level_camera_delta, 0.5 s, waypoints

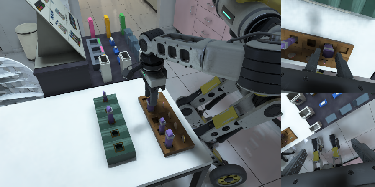R 35 210 843, 0 100 0, -2 0 100, 110. L 31 467 500, 0 100 0, -32 0 95, 38. Base. Camera 541, -1 67 75, 100 1 0

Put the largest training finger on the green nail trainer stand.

L500515500500500500462
